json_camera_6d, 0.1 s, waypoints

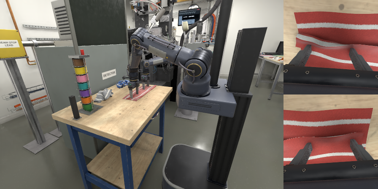R 42 -77 1297, 3 93 37, 45 -34 83, 90. L -61 3 1101, 3 93 37, 44 -35 83, 90. Base. Camera 1247, -3 -93 -37
{"right": {"position": [0.042, -0.077, 1.297], "rotation": [-0.895, -0.135, 0.426, 0.446, -0.342, 0.827], "gripper": 0.090}, "left": {"position": [-0.061, 0.003, 1.101], "rotation": [-0.897, -0.138, 0.421, 0.442, -0.348, 0.827], "gripper": 0.090}, "base": [0.000, 0.000, 0.000]}

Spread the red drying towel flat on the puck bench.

{"right": {"position": [0.034, -0.078, 1.301], "rotation": [-0.895, -0.137, 0.424, 0.445, -0.342, 0.828], "gripper": 0.090}, "left": {"position": [-0.070, 0.001, 1.105], "rotation": [-0.896, -0.139, 0.422, 0.443, -0.348, 0.826], "gripper": 0.090}, "base": [0.000, 0.000, 0.000]}
